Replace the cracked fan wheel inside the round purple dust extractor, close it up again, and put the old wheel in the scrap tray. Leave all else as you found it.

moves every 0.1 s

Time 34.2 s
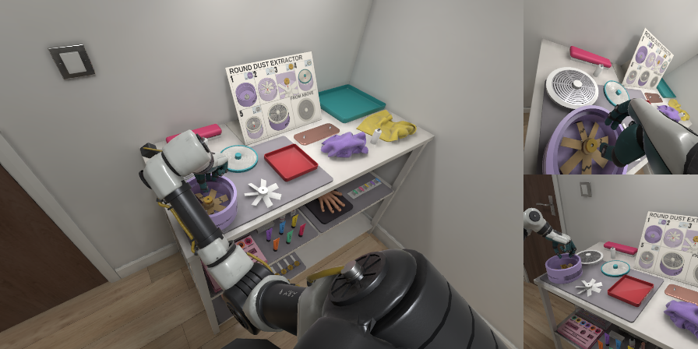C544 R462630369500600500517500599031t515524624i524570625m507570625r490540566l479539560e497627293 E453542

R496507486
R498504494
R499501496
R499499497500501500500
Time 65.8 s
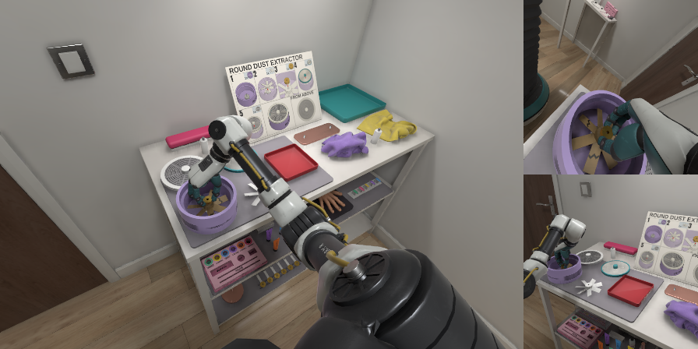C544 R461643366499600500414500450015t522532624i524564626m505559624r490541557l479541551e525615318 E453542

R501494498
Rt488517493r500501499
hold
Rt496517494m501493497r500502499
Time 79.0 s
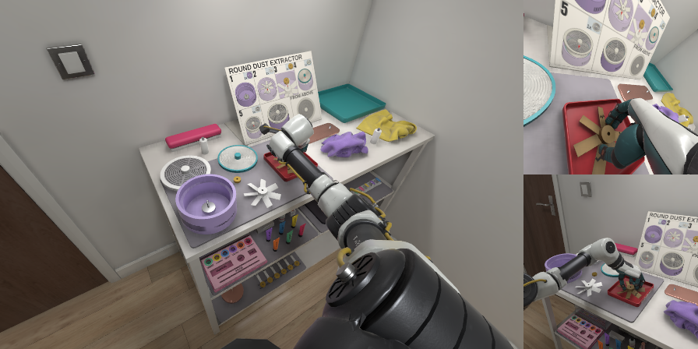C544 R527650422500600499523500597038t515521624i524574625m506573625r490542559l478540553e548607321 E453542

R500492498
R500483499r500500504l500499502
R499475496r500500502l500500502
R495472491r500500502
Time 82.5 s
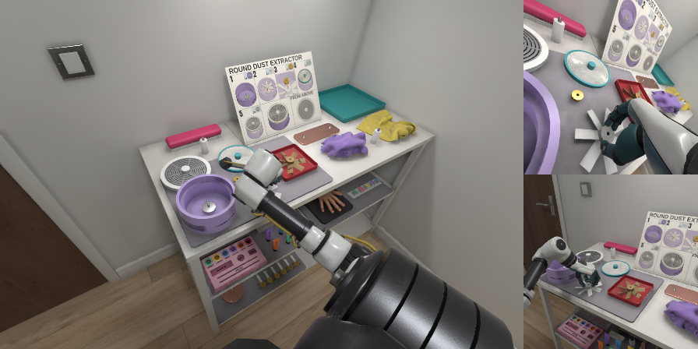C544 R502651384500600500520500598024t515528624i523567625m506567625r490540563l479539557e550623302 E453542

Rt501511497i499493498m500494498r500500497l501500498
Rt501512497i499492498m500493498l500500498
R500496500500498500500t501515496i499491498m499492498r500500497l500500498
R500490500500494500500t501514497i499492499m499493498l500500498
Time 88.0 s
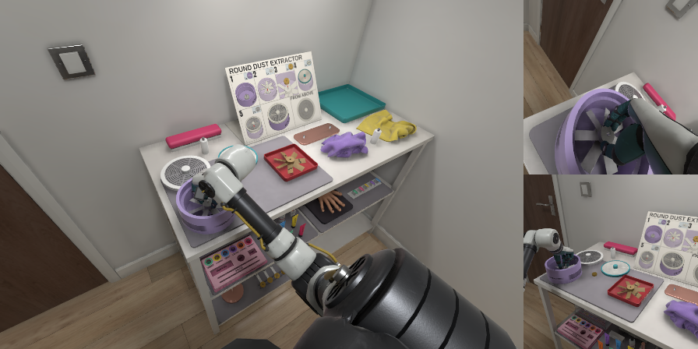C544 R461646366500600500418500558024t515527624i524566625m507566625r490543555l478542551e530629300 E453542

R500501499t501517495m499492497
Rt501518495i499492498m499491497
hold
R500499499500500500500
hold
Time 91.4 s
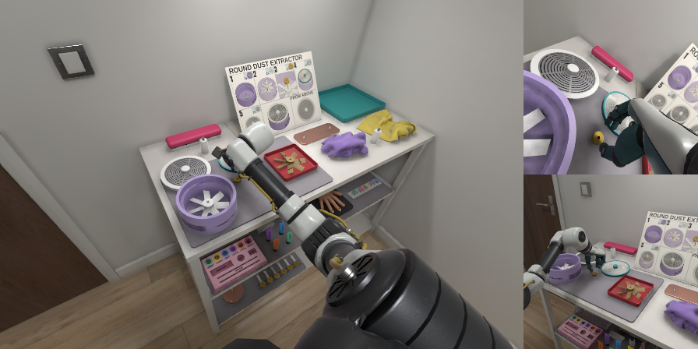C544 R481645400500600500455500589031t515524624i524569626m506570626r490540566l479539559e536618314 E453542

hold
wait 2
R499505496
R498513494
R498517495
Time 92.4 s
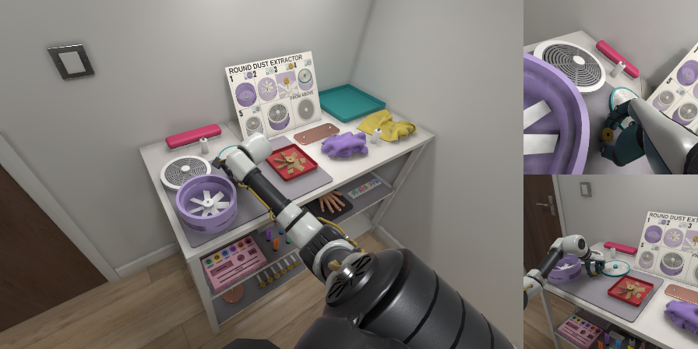C544 R480653399500600500455500589027t515526625i524567626m506568626r490540566l479539559e534621311 E453542

R500499498500498500500t500510500i500494500m500494500
R500499498500498500500t500507499i500494499m500494499
Rt500507498i499497499m500497499
Rt501513496i499495498m500494497r500500498l500500499
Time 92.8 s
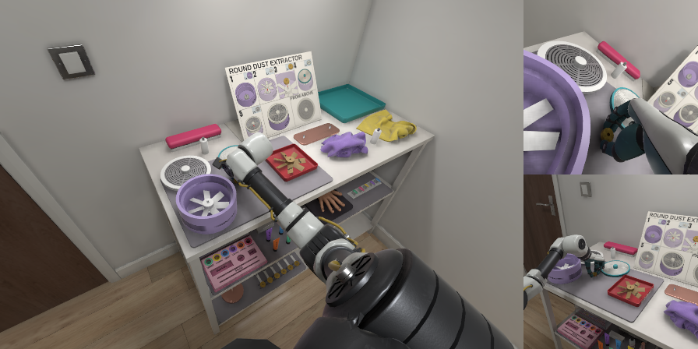C544 R480653398500600500453500588020t515529625i524562625m506564626r490540566l479539559e535621311 E453542

Rt502520493i498493497m499492496r500500497l501500497
R500499500t502522493i499492498m499491496
Rr500500497
Rt501519494i499491498r500500497l501500498
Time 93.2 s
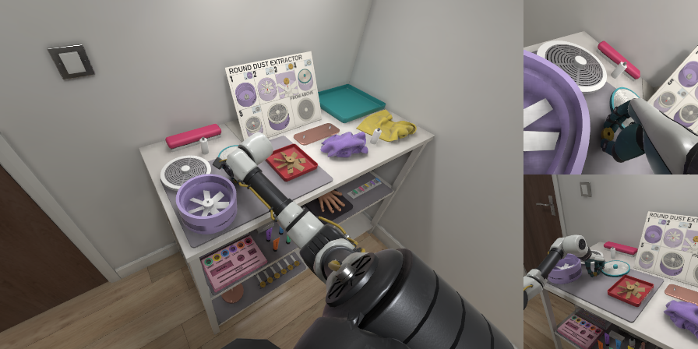C544 R480653399500600500453501588017t515531624i524562625m506564625r490540562l479539556e535621311 E453542

R500497499501497500500l500500498
R500493499501492500500r500500497l500500498
R500485499500487500500l500500498
R500476499500483500500r500501497l500501498
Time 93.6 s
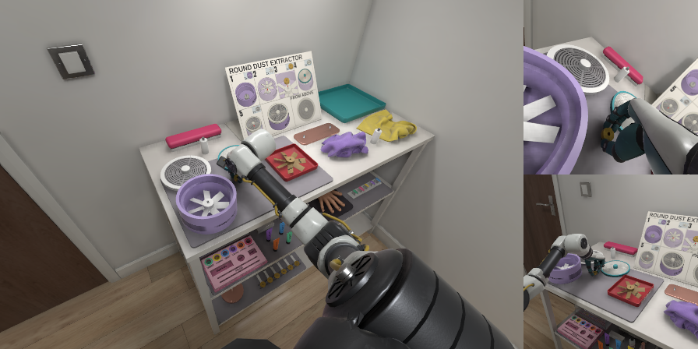C544 R480650398501600500443500582017t515531624i524562625m506564625r490540559l479539554e537619312 E453542

R499467497500481500500
R498460495500481500500
R495456490500481500500r500501498l500501499
R491457483500481500500
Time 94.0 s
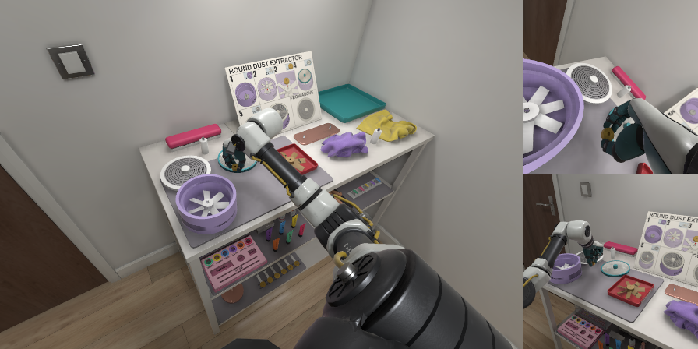C544 R479636396501600501424500565017t515531624i524562625m506564625r490541557l479541552e542612319 E453542

R486464474500481500500
R482472468499481500500i498491497r499501499l500501499
R479482463499481500500
R477490461499481501500
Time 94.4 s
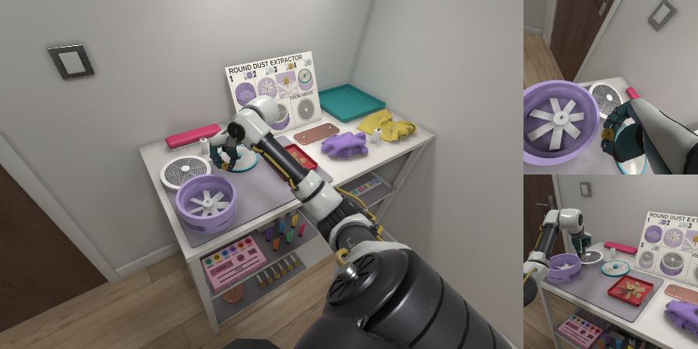C544 R472627384501600501410500543017t515531624i524562625m506564625r490542556l478542551e543609321 E453542

R477498460500481501500
R478503461500481500500
R480508465500481500500
R483511471499481500500
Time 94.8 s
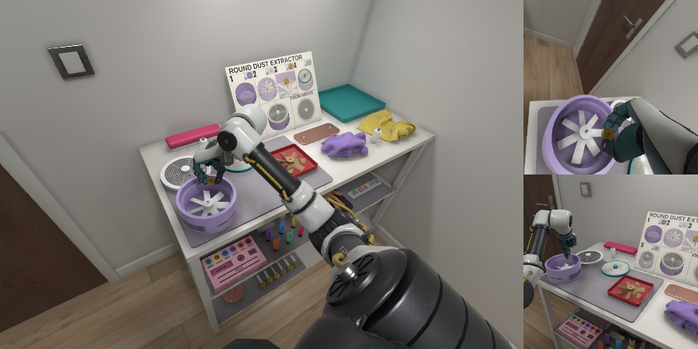C544 R464629370500600501402500519017t515531624i524562625m506564625r490542556l478542551e539614318 E453542

R489512479499483500500
R494510488500486500500
R498506494500491500500
R499503497
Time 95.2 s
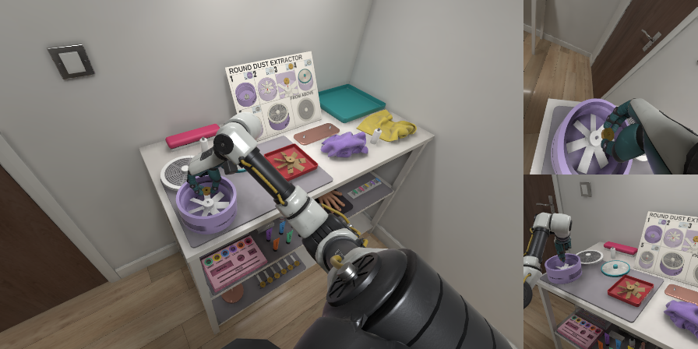C544 R462633366500600501400500502017t515531624i524562625m506564625r490542556l478542551e536617316 E453542

R499500498
hold
hold
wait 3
R500506499
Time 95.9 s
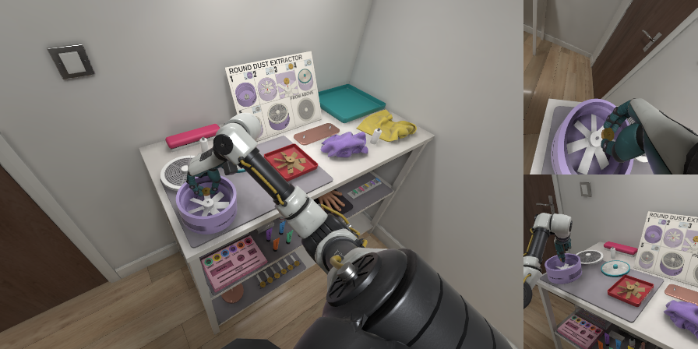C544 R461633366500600500400500502017t515531624i524562625m506564625r490542556l478542551e536617315 E453542

R500514499
R500517498
R500512498
R500506499
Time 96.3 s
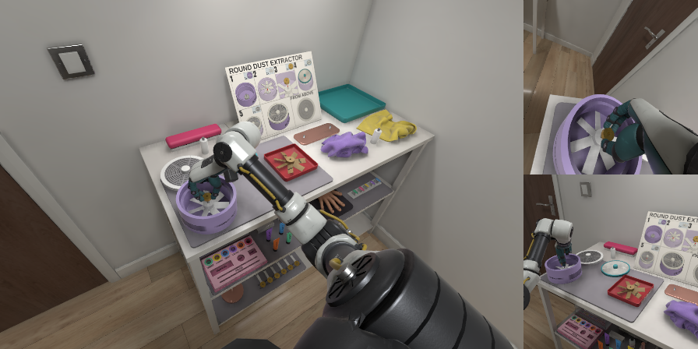C544 R461639366500600500400500502017t515531624i524562625m506564625r490542556l478542551e536619313 E453542

R500503499
hold
hold
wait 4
R499499498
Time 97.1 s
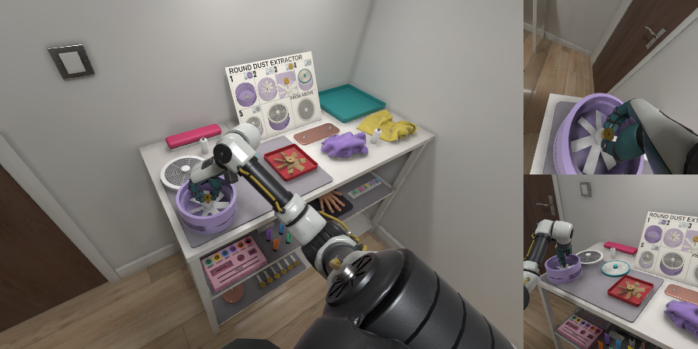C544 R461640366500600500400500502017t515531624i524562625m506564625r490542556l478542551e536619313 E453542

R499500498500501500500t502518494i498490496r500501500
R500501498500504500500
R500501499500507500500
R500501499500508500500
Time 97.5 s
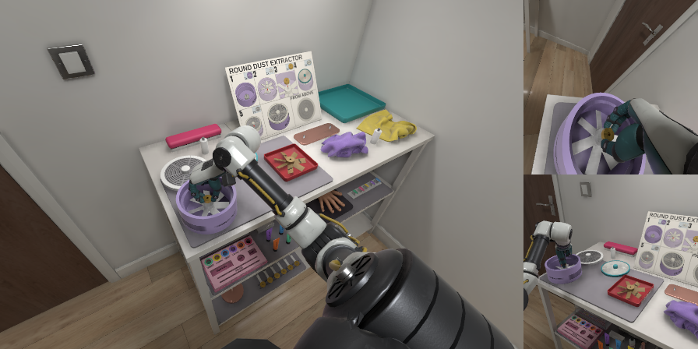C544 R461641366500600500400500508017t515531624i524562625m506563625r490543556l478542551e536620312 E453542

R500501498500508500500
R500501498501508500500
R500502499501507500500
R500502499500507500500
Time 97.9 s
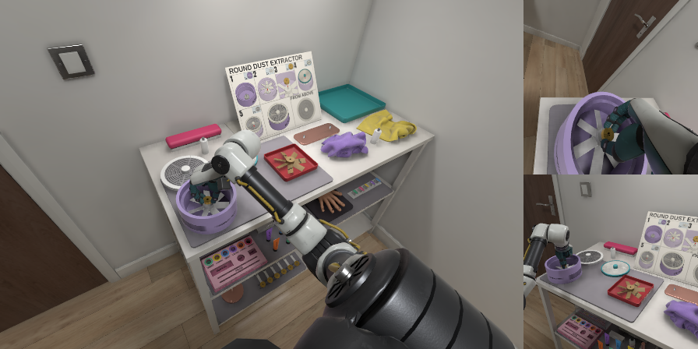C544 R461642366500600500402500518017t515531624i524562625m506563625r490543556l478542551e536622310 E453542

R500501499500506500500
hold
hold
hold
R500500499500504500500
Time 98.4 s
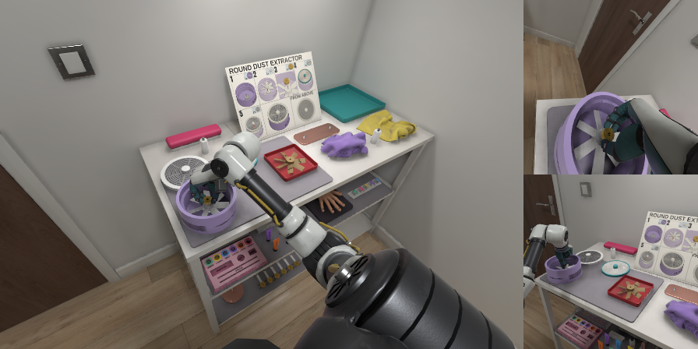C544 R461643366500600500403500523017t514531624i524562625m506563625r490543556l478542551e536623309 E453542

R500500499500511500500
R500501499500527499500
R500501499500542499500
R500500498500549500500
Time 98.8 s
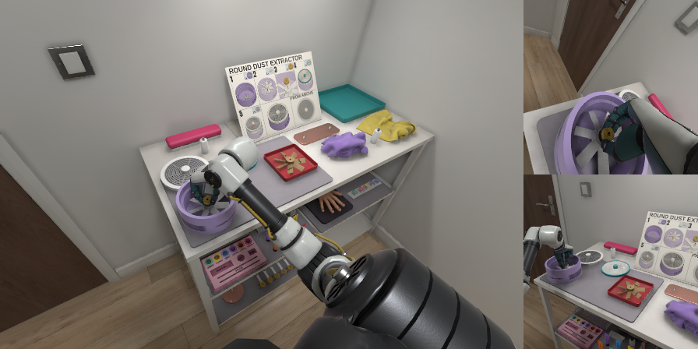C544 R461643366500600500414500552017t514531624i524562625m506563625r490543556l478542551e532628302 E453542

R500500498500548500500
R500500498500546499500
R500500498500546499500
R500500498500546499500
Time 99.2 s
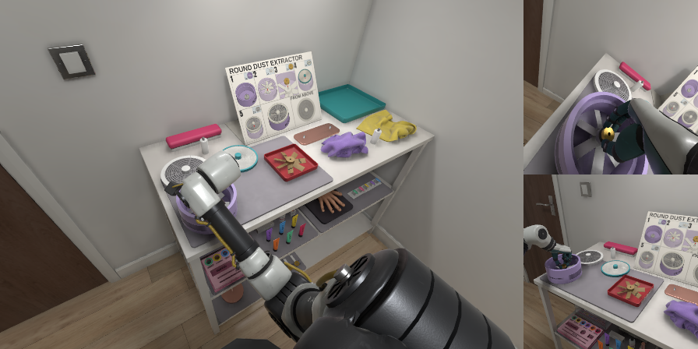C544 R461643366500600500461500592017t514531624i524562625m505563625r490543556l478542551e514633289 E453542

R500500498500545499500
R500500497500539499500
R500500497500531499500t502514496i498492498m501493498
Rt501504499i499497499m500498499
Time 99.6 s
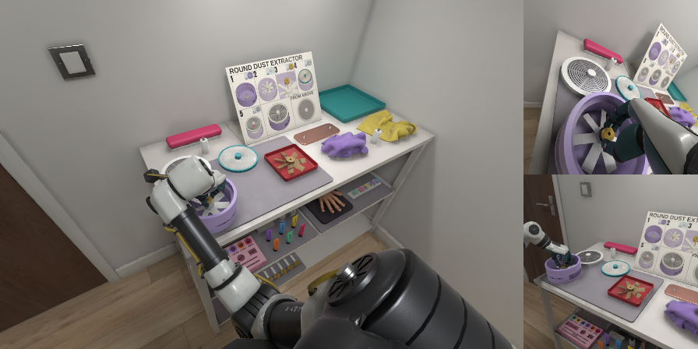C544 R461643366500600500512500599017t514531624i524562625m506564625r490543556l478542551e500632284 E453542

R500500498500500499500t500499500i500501500m500501500
R501500498499474499500t500496500i500503500m499502500
R501500498499453500500t500495500i500504500m500504500
R501499499500444500500
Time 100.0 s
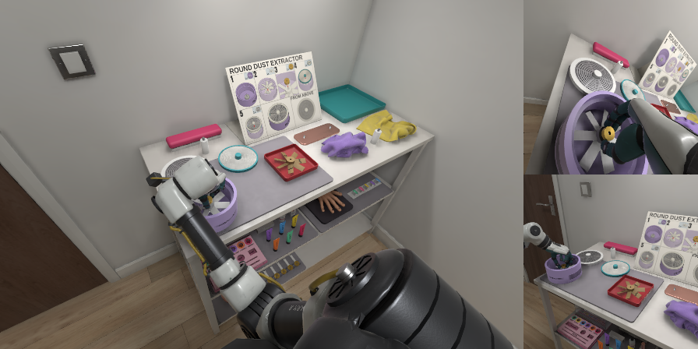C544 R462643366501600499487501599023t514528624i524566625m505566625r490543556l478542551e507633286 E453542

R501498499501444500500t500498500m500501500
R500497499500445500500t500499500r500499502l500499501
R499497499500445501500t501499500l500498504
R499497499499444501500i500501500m501500500r500498506l501497504
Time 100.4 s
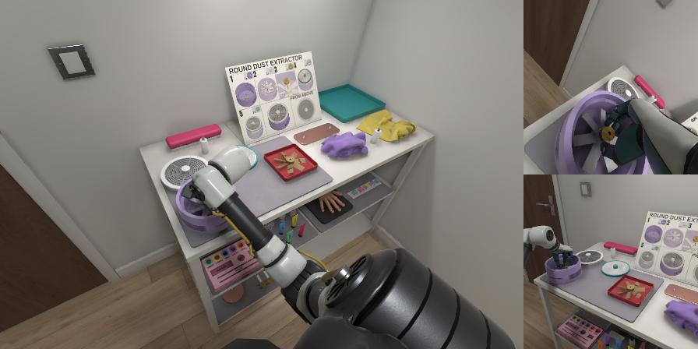C544 R461643366501600501424501564027t514526624i524567625m505568625r490542557l478541552e527630298 E453542

R500498499499442501500r500499504l501499505
R500497500499441501500
R500496500500439501500r500500502l500500503
R499496500500443501500t500505500i500496500m500495500r500499505l500500503
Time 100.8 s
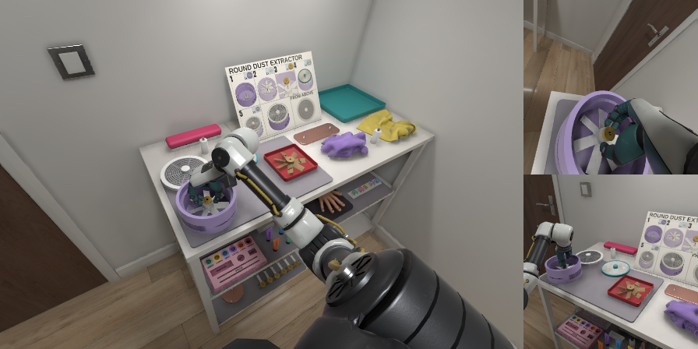C544 R461643366501600501400501492028t515525624i524568625m506568625r490541562l478539557e533620313 E453542

R499496499499456501500
R499497499499474501500t500505500i500496500m500495500
R500497499499492501500t500499500i500496500m500495500
R501497499500510500500t500501500i499500500m500499500
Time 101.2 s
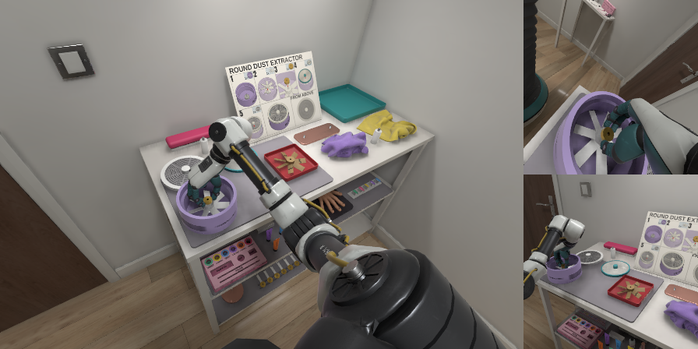C544 R461643366500600500412500453021t515528625i524564625m506563626r490540566l478539559e525615318 E453542

R501498498500531500500t501507498i499498499m500497498r500500499
R501498498501547500500t501515496i499495498m500494497r500500497l501500497
R501498498500557500500t502519494i499491497m499491496
R500498498500560500500r500500497
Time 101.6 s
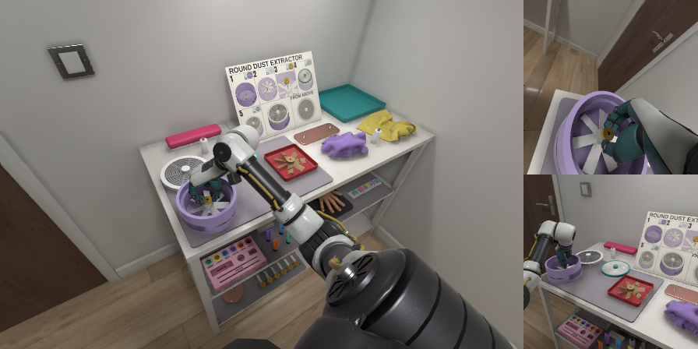C544 R461643366501600500400501504018t514531624i524564625m506563625r490540564l479539557e535620312 E453542

R499498498500560500500m499490496r500500497l501501498
R499497498501558500500i498491498l501501498
R499497498501557500500r500500497l500500498
R499497498501556500500r500500497l500500498
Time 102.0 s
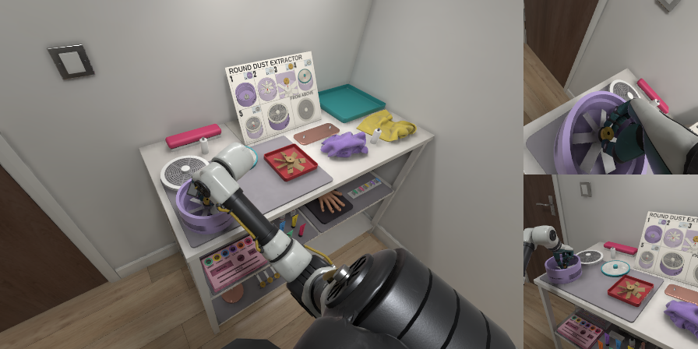C544 R461643366500600499432501573017t514531624i524564625m506562625r490540561l479540555e525631296 E453542

R499498498501556500500
R499497498501557499500t503517495m500492497r500501497l500501498
R499497498500551499500
R498497498500540499500t503515495i499492497m500493497
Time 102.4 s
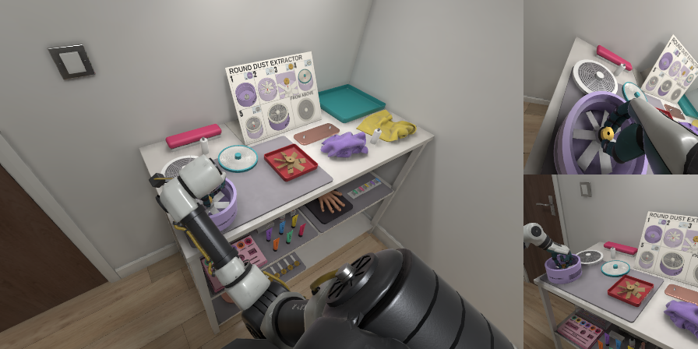C544 R462643366500600499498501600017t514531624i523563625m506562625r490540558l478541553e504633285 E453542

R499497499501523499500t501507498i500496499m500496498r500500501
R499497499501506499500t500499500i500501500m500500499r500499501l500499501
R499497499500482500500t500498500i500503500m500502500
R500498499500459500500t500496500i500505500m500504500
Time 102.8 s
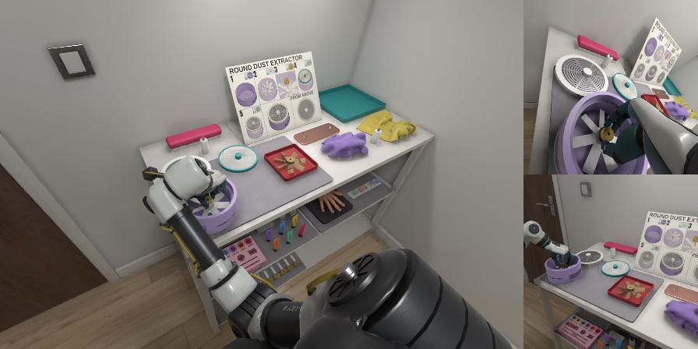C544 R461643366500600500509500600021t513529624i524565625m506563625r490540558l478540553e501632284 E453542

R501498499500445500500
R501498499500443500500i500502500
R500498499500444500500t501499500m500502500r500500502l501500502
R499498498500445500500m500502500r500500503l500500503
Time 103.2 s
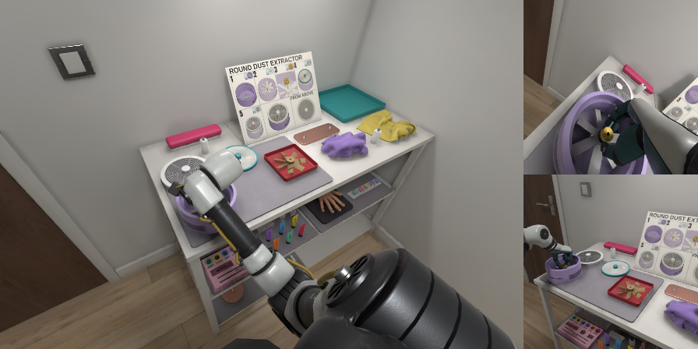C544 R461643366501600500441500580027t514526624i524568625m506566625r490540559l478540554e521632294 E453542

R499498498500445501500r500500503l500500503
R500498498499443501500l500500503
R500498499499442501500r500500502
R500498500499440500500r500500502
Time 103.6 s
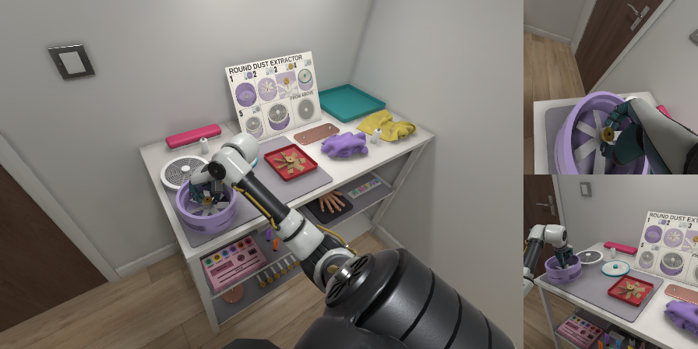C544 R461643366501600501402501518028t514526624i524568625m506568625r490539562l478540557e535622309 E453542

R500498500499441501500t501504500i500496500m501495500r500501504l501499502
R499497499499452501500
R499497499499468501500i500496500m500495500
R500497498500487500500t500499500i500496500
